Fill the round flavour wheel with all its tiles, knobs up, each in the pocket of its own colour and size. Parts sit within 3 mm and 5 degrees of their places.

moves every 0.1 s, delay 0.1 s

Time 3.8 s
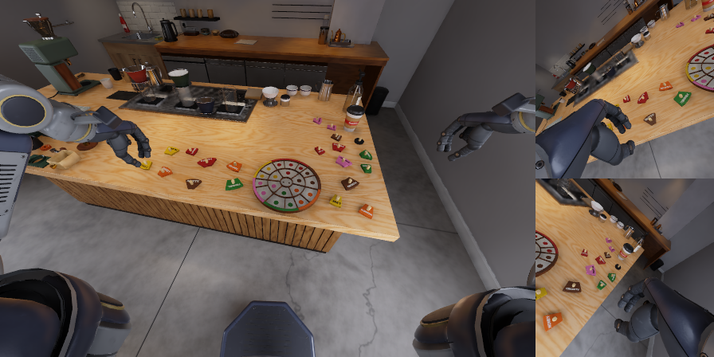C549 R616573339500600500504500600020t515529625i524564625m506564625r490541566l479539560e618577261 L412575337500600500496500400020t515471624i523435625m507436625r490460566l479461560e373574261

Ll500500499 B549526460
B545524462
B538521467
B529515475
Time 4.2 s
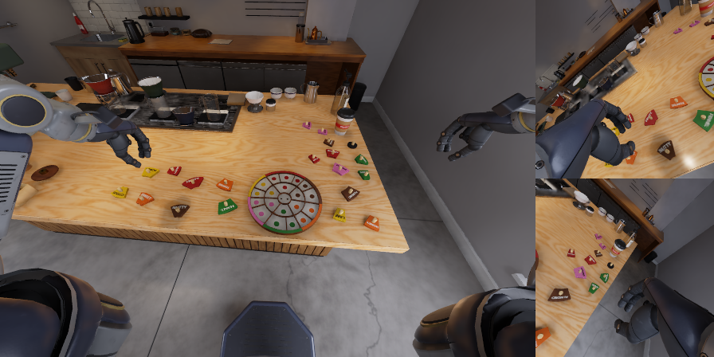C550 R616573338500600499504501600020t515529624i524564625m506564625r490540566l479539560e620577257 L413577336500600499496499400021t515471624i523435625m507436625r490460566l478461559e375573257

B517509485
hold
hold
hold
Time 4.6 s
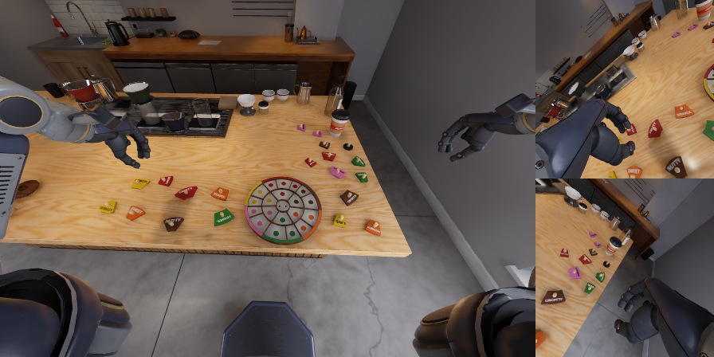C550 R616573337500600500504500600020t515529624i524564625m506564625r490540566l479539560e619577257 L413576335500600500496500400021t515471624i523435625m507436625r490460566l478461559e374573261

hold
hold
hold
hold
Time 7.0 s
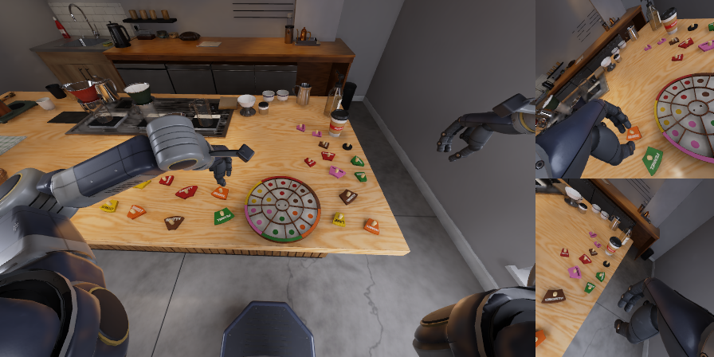C549 R616573338500600500504500600020t515529624i524564625m506564625r490540566l479539560e618577259 L469593333499600500495500400021t515471624i523435625m507436625r490460566l478461559e391565296

L558528495501501499500e551506534
L557529495e553509528
L557529495e555510523
L557528495500501499500e556510517
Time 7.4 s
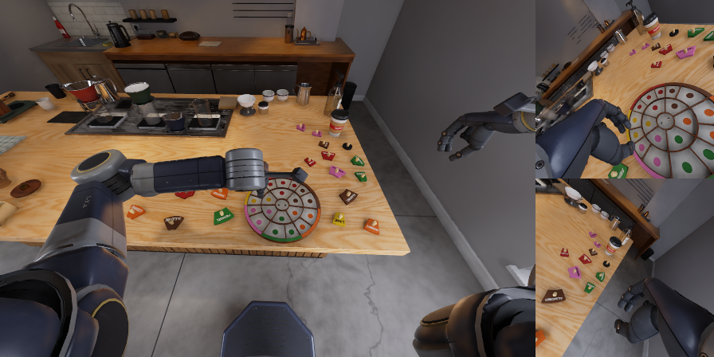C549 R616573338500600500504500600020t515529624i524564625m506564625r490540566l479539560e618577259 L495606331499600500494500400021t515471624i523435625m507436625r490460566l478461559e413567312

L557527495
L557525495
L557522495e558509501
L556520495e556504497
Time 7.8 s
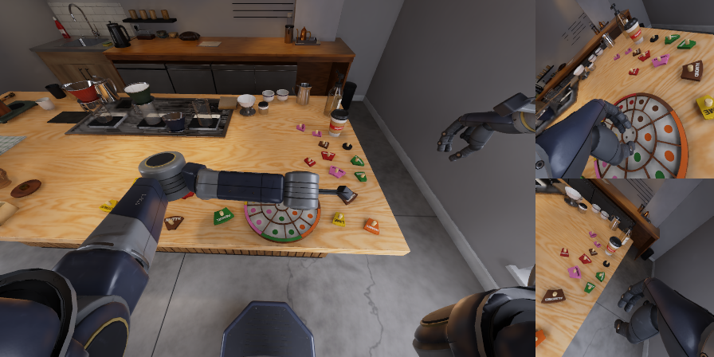C549 R616573338500600500504500600020t515529624i524564625m506564625r490540566l479539560e618577259 L521618329500600500494500400021t515471624i523435625m507436625r490460566l478461559e439572317

L556517495e555503493
L556514495500501499500e554508487
L554510496e551507483
L548507496e545499483
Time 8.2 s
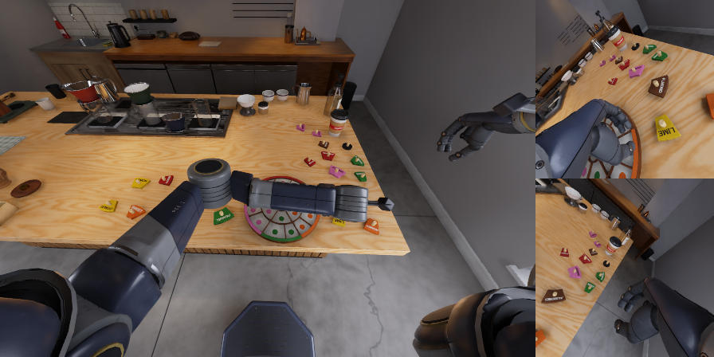C549 R616573338500600500504500600020t515529624i524564625m506564625r490540566l479539560e618577259 L546626327499600500493500400021t515471624i523435625m507436625r490460566l478461559e464575314

L533503497
L518500499
L506499500
L500499499
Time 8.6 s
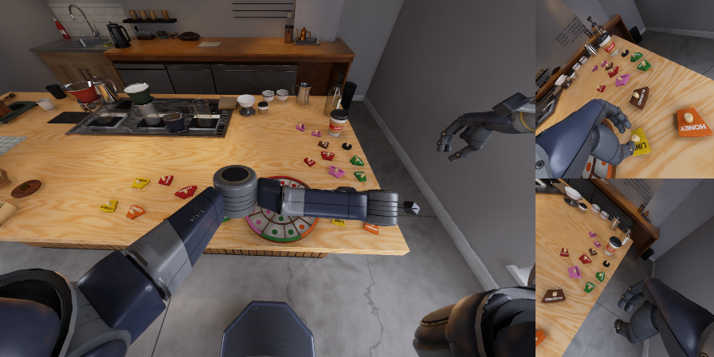C549 R615573338500600500504500600020t515529624i524564625m506564625r490540566l479539560e617577259 L559627326500600500493500400021t515471624i523435625m507436625r490460566l478461559e478574308

hold
hold
hold
hold
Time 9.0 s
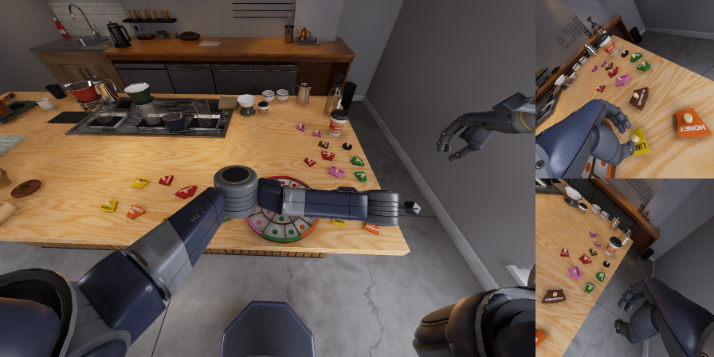C549 R616573338500600500504500600020t515529624i524564625m506564625r490540566l479539560e618577259 L560627326500600500493500400021t515471624i523435625m507436625r490460566l478461559e479574307

hold
L498499500
hold
hold
hold
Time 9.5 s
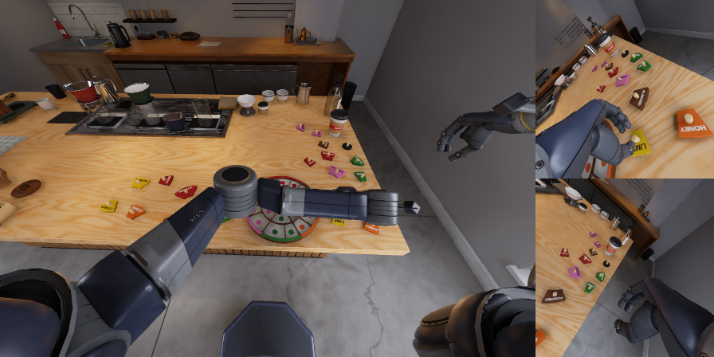C549 R616573338500600500504500600020t515529624i524564625m506564625r490540566l479539560e617577259 L560627326500600500493500400021t515471624i523435625m507436625r490460566l478461559e478574308

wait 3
L499501498
L499504498
L500508498
L500510498
L499510498
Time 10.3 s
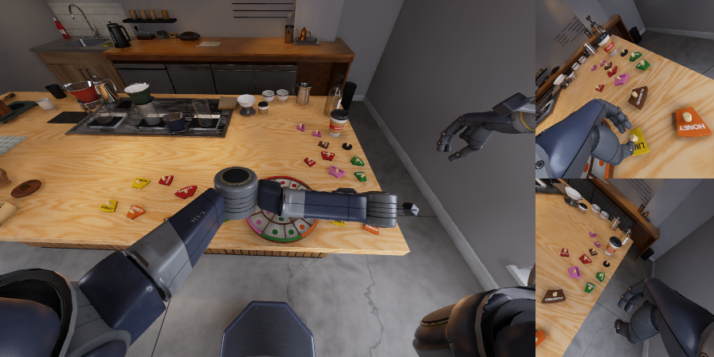C549 R616573338500600500504500600020t515529624i524564625m506564625r490540566l479539560e617577259 L560629326500600500493500400021t515471624i523435625m507436625r490460566l478461559e479575307

L499509499
L499506499
L499504499
hold
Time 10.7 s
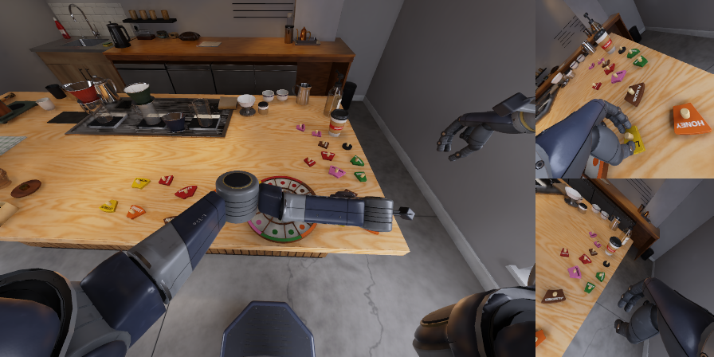C549 R616573338500600500504500600020t515529624i524564625m506564625r490540566l479539560e617577259 L560634326500600500493500400021t515471624i523435625m507436625r490460566l478461559e479577306

hold
hold
Lt500496500i500504500m500504500
hold
Lt500496500m500505500
